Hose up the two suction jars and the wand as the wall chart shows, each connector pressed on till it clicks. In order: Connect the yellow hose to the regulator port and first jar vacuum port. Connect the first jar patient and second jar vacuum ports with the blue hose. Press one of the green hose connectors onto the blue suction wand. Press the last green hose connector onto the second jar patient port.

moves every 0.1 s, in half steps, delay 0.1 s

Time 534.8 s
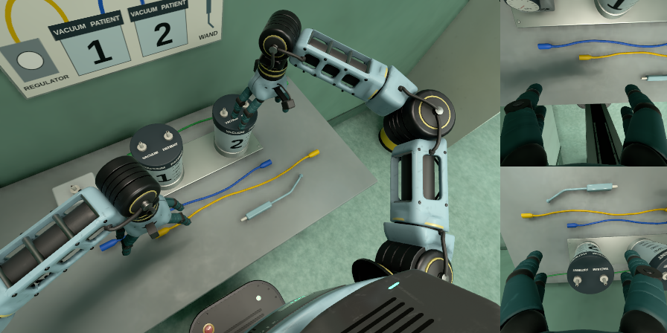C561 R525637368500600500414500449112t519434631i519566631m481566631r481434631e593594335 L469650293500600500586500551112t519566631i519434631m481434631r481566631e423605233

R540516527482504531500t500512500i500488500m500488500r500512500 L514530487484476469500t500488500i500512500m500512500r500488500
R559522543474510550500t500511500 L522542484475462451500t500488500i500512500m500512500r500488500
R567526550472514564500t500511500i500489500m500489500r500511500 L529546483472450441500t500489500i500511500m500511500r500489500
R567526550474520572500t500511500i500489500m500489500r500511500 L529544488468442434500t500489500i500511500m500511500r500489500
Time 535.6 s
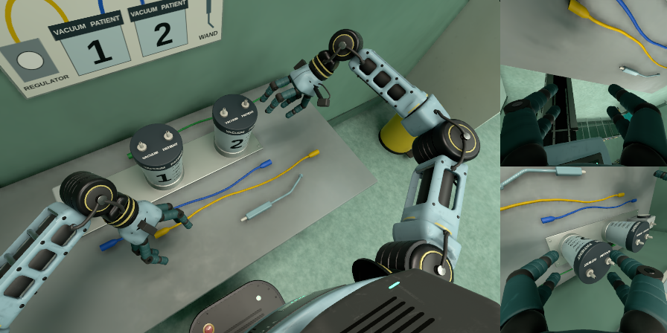C561 R538644379442579483427440469068t519459631i519543632m481543632r481457632e618609332 L477661291556582490544481588067t519541631i519457631m481457631r481543631e420618225

R534542513487544570500t500505500i500496500m500496500r500504500 L513514522473430439500t500495500i500504500m500504500r500496500
R529544501487548565500i500496500m500496500r500504500 L510510530473428439500t500499500i500500499m500500499r500500499e498534452
R526544493485552560500t500507499i500492499m500492499r500508499 L508508533473428439500t500486498i500518497m500518497r500482497e500528457
R526538484483556552500t500521494i500469491m500469491r500531491 L509506539473426439500t500499500i500503500m500503500r500497500
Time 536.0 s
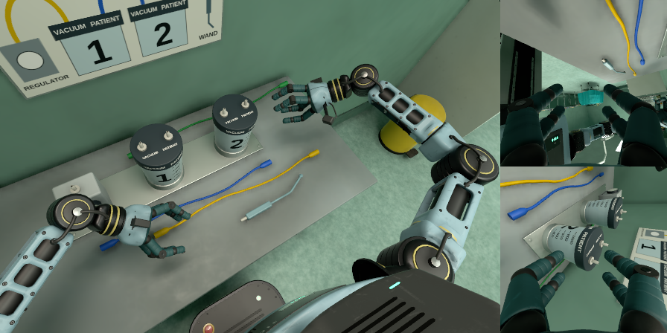C561 R543651382411546498454412492052t519467631i519535631m481535631r481465631e636618320 L481662296584553510495490599051t519533631i519466631m481466631r481534631e419626216

R525534477480560544500t500499500i500499500m500499500r500501500 L512504542472426441500t500485497i500524495m500524495r500476495
R526526471481560533500r500493501 L520498544470428440500t500505501i500494501m500494501r500506501
R527522469482560522500 L529492544468428439500
R526516471484560510500 L540484545464430439500t500509501
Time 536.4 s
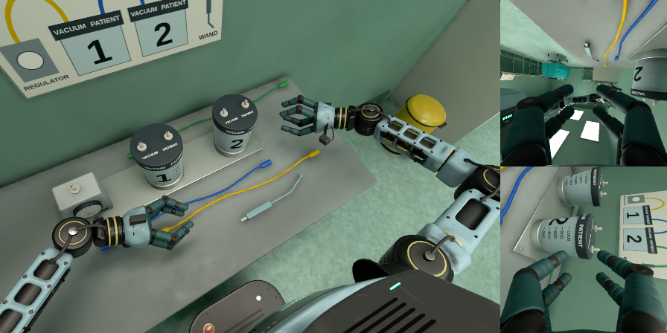C561 R547655379407529521473404511045t519468631i519529631m481529631r481471631e644619311 L483662303589530535460511591036t519528631i519475630m481475630r481525630e419629211

R524516474487556500500t500499500i500503500m500503500 L551476544460432441500
R521516481488550492500 L557474543452436444500
R520514488490542488500 L558476541444440447500
R518514496493534487500 L551484537438444450500
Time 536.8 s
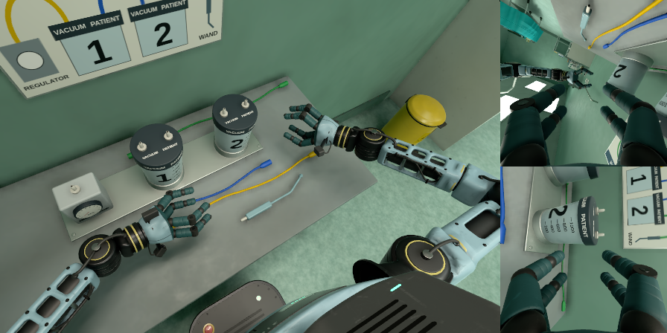C561 R551658376419532549479406527052t519466631i519534631m481534631r481466631e650614301 L492658313575515564439551560052t519534631i519466631m481466631r481534631e420633209

R518514500494530486500 L541494534432446452500
R521518504493530483500 L527508530428450456500
R528524507493532478500 L514522525426450460500
R538532513490536472500e484460519 L500538518423450465500
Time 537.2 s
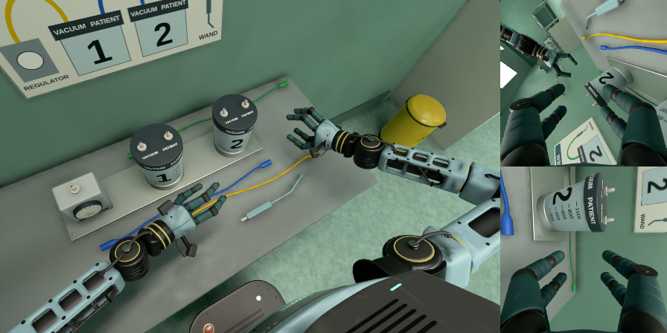C561 R555661378432541561476409535052t519466631i519534631m481534631r481466631e649608302 L497659319559525577446582515052t519534631i519466631m481466631r481534631e419626218

R549540518486538466500 L489550512422450469500
R561546522482538461500e488478519 L480556503422450473500e509432556
R566550520478538460500e483490525 L474560498422448476500
R572554517472536459500e485502524 L469560491422446480500
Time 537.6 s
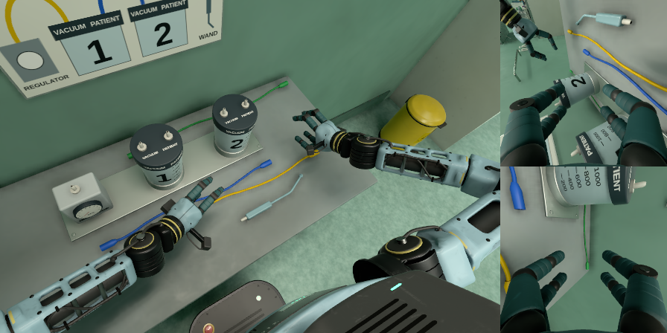C561 R563667381452555568469417546052t519466631i519534631m481534631r481466631e647604304 L494667321546546576461587470052t519534631i519466631m481466631r481534631e420617225

R575556511466532458500 L466560483421444482500
R574556504458526458500 L463558476422442485500
R569554497451522459500 L459556470423438488500
R555550490447514464500 L455550466426436491500e525460544
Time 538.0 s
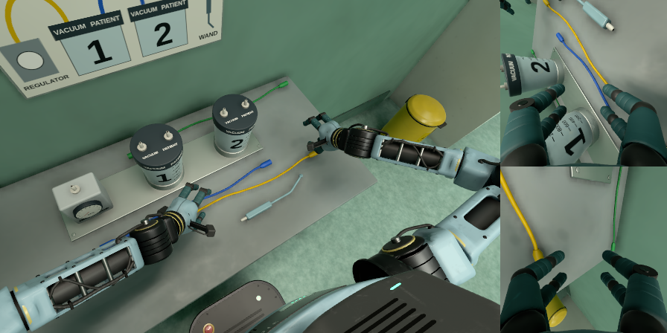C561 R577678384483579559460439569052t519466631i519534631m481534631r481466631e645607309 L487678318528576559490564423052t519534631i519466631m481466631r481534631e423607235

R541546485444508469500 L448546465427434494500
R525540481443500475500 L442540464428432499500
R511536479445494481500 L440534463429432502500
R495528479445488485500 L441526465434436507500
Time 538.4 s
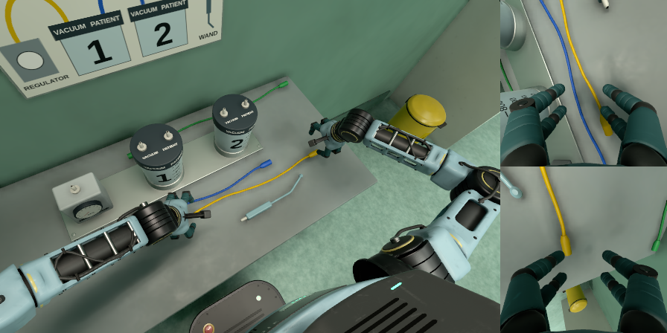C561 R583685382497593536456466583052t519466631i519534631m481534631r481466631e643621312 L479686312514592536520533408052t519534631i519466631m481466631r481534631e426603239

R483522480446486491500 L446518470442442508500
R475514483454484494500 L454510476453452509500e522496536
R475506487463486497500 L463504484464462509500e520494531
R482500491478490500500 L477502488478476507500
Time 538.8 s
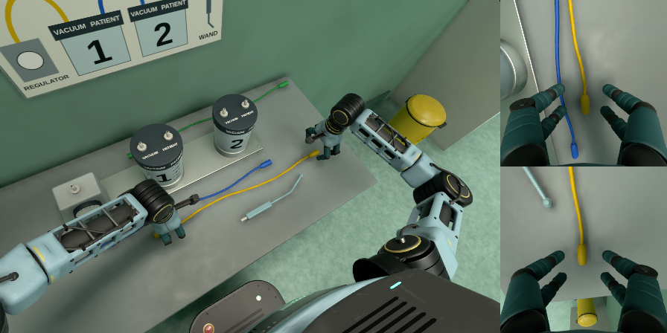C561 R581689378500600507448494585052t519466631i519534631m481534631r481466631e634638317 L470689307503600507548505413052t519534631i519466631m481466631r481534631e429602245

hold
R496498495496498500500
hold
hold
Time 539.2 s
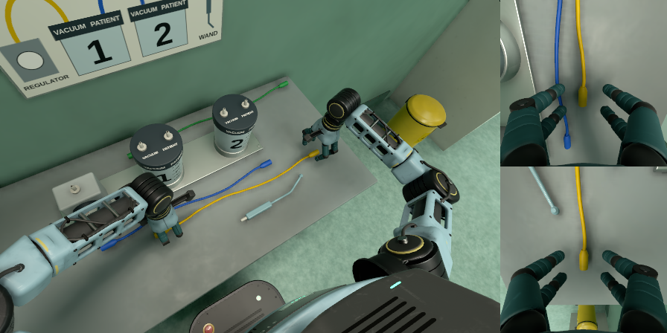C561 R580689377500600500445500584052t519466631i519534631m481534631r481466631e630641320 L468689306500600500555500416052t519534631i519466631m481466631r481534631e430602247

hold
hold
L499498497500500500500
hold
R500496496
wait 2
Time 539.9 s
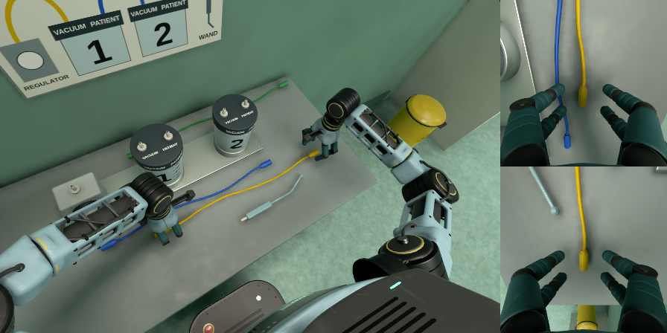C561 R580689377500600500445500584052t519466631i519534631m481534631r481466631e630641320 L468689306500600500555500416052t519534631i519466631m481466631r481534631e431601247

hold
R499512497499500502500t500505500i500495500m500495500r500505500 L497514496501500498500t500495500i500505500m500505500r500495500
R497526496498502504500 L496528498
R497538496t500505500i500495500m500495500r500505500 L495540497502500496500t500495500i500505500m500505500r500495500
R497542496498502504500t500505500i500495500m500495500r500505500 L495544497502502496500t500495500i500505500m500505500r500495500
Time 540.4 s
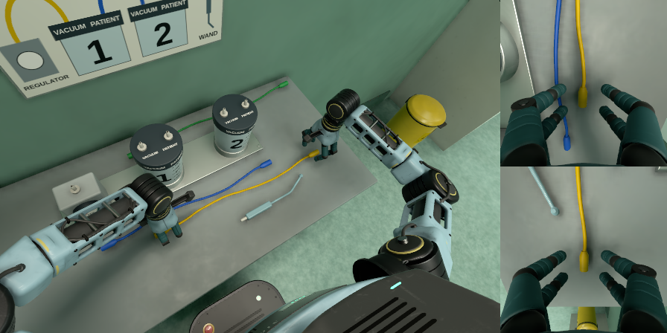C561 R580691377499600499445500584046t519469631i519531631m481531631r481469631e630642320 L468691306501600500555500416046t519531631i519469631m481469631r481531631e430603247

R498542495498502504500t500505500i500495500m500495500r500505500 L495542497502502496500t500495500i500506500m500506500r500494500
R498538495t500505500i500495500m500495500r500506500 L497538496t500495500i500506500m500506500r500494500
R499528497t500505500i500494500m500494500r500506500 L497530496t500495500i500506500m500506500r500494500
R499520497t500505500i500494500m500494500r500506500 L499522497503500499500t500495500i500506500m500506500r500494500
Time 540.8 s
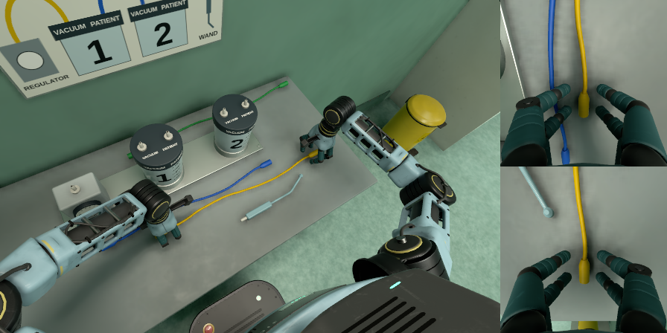C561 R579698377497600498446500584035t519475631i519526631m481526631r481474631e629644319 L467698306503600501554499416034t519525631i519475631m481475631r481525631e430607248

Rt500505500i500494500m500494500r500506500 L499512497t500495500i500506500m500506500r500494500
Rt500505500i500494500m500494500r500506500 Lt500495500i500506500m500506500r500494500
Rt500505500i500494500m500495500r500506500 Lt500495500i500506500m500506500r500494500
Rt500505500i500494500m500494500r500506500 Lt500495500i500506500m500506500r500494500
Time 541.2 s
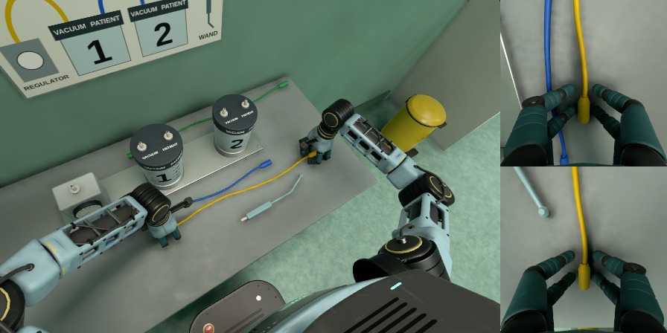C561 R579700377497600498446500584022t519481631i519519631m481520631r481481631e629645318 L467700306503600502554500416021t519519631i519482631m481481631r481519631e430608248

Rt500505500i500494500m500494500r500506500 Lt500495500i500506500m500506500r500494500
Rt500505500i500494500m500494500r500506500 Lt500495500i500506500m500506500r500494500
Rt500505500i500494500m500500499r500501500 Lt500495500i500506500m500501500r500499500
Rt500506500i500494500m500500499r500501499 Lt500495500i500506500m500500499r500499499
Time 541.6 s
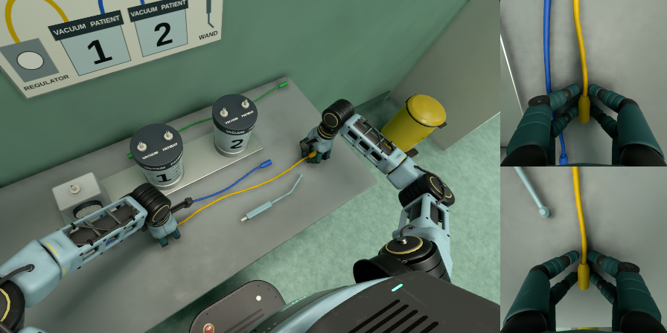C561 R579700377497600498446500584009t519487631i519512631m481515632r481485632e629645318 L467700306503600502554500416008t519513631i519488631m481485632r481516632e430608248

Rt500506500i500494500 Lt500494500i500506500
Rt500506499i500493499 Lt500494499i500507499
Rt500503498i500496498r500502499 Lt500498499i500506499
Rt500521488i500470482m500472486r500528485 Lt500480489i500529483m500527487r500473487
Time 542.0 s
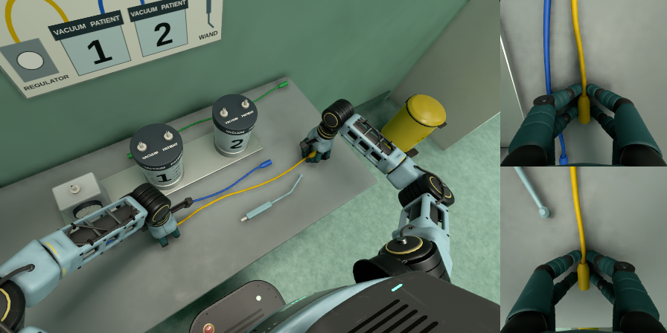C561 R579700377497600498446500584004t519490633i519510633m481516631r481484631e629645319 L467700306503600502554500416003t519510633i519491633m481485631r481517631e430608248

Rt500535474i500453457m500454463r500547462 Lt500465475i500546457m500546464r500454464
Rt500543461i500448434m500449442r500552441 Lt500456461i500551433m500551442r500448442
Rm500450444r500551442
Rr500551442 Lt500457461
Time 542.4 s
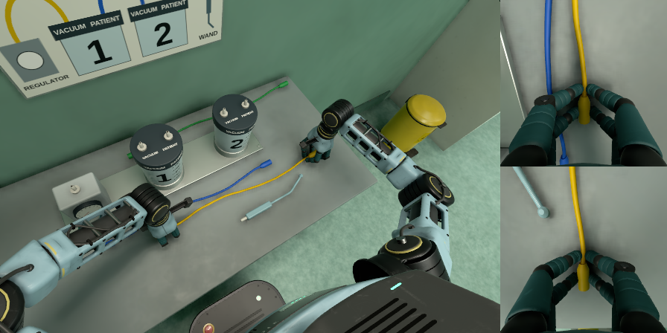C561 R579700377497600498446500584002t519491632i519509632m481512630r481487630e629645318 L467700306503600502554500416002t519511632i519492632m481488630r481514630e430608248

Ri500449435
Li500550434
hold
Lr500449443
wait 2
Li500550435e498510499
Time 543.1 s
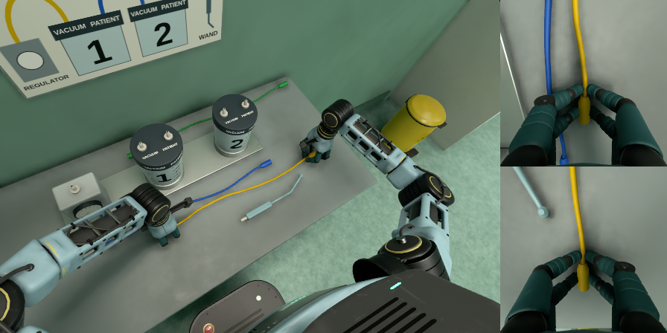C561 R579700377497600498446500584002t519490631i519509631m481512630r481487630e629645318 L467700306503600502554500416002t519511631i519493632m481488630r481514630e430608248

Le489540490
L502502496e481564479
Re497502501 Le481584472
Ri500449436 L499502497e484590469
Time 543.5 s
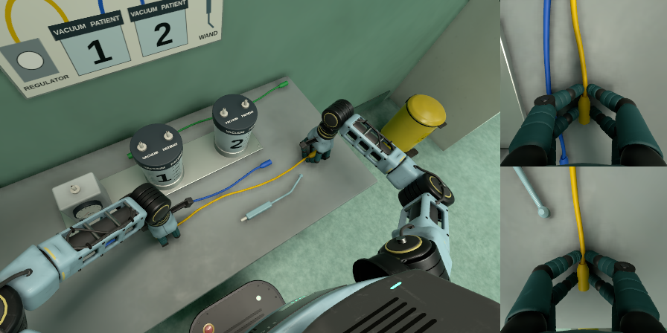C561 R579700377497600498446500584002t519490631i519509631m481512630r481487630e629645318 L467700306503600502554500416002t519511631i519493632m481489630r481514630e428612247

Le492596471
Le498592472
L495502497e502570479
Le502540487
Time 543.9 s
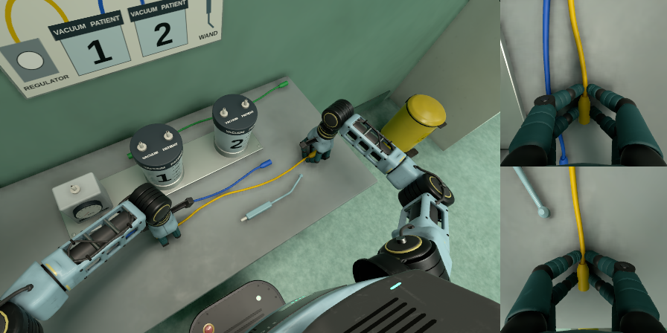C561 R579700377497600498446500584002t519490631i519509631m481512630r481487630e629645318 L468700306503600502554500416002t519511631i519493632m481489630r481514630e426627242

hold
hold
hold
hold
hold
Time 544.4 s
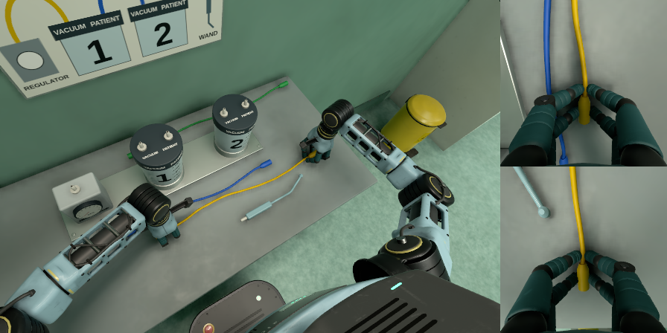C561 R579700377497600498446500584002t519490631i519508631m481512630r481487630e629645318 L467700306503600502554500416002t519511631i519493632m481489630r481514630e427632240

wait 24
R503494499501500503500 L500498500
R510468507501500507500 L512476508508500497500
R516434517501500516500 L521450520516498495500
R513404522501502532500 L519424525534496490500
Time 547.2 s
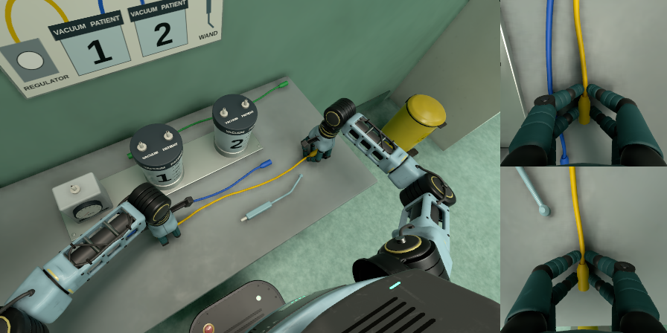C561 R580696378494600498446498584002t519490631i519508631m481512630r481487630e630643318 L469697308504600505554502416002t519511631i519493632m481489630r481514630e426631240

R502386526502504548500 L510412525552494486500
R486380527502508557500e523466494 L495406527563490483500
R471380526501510564500 L485408528568488481500
R457386527500512565500 L475412532569484479500
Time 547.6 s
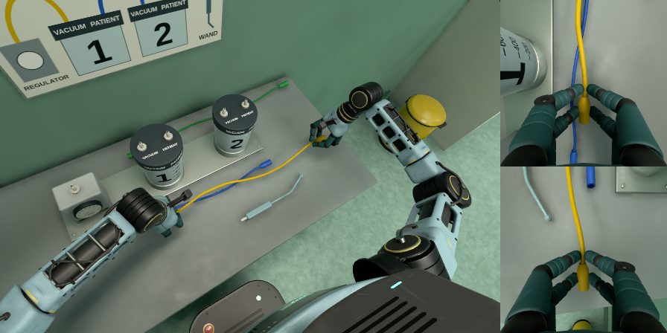C561 R579680382470595499451485586002t519490631i519508631m481512630r481487630e634638317 L470685313510594531558520421002t519511631i519493632m481489630r481514630e423629233

R443390527500514565500 L467416533570480477500
R430398523499518564500 L457420532568476476500
R415402517499522564500 L451424529568474476500
R402410508496524565500 L443428527566470476500
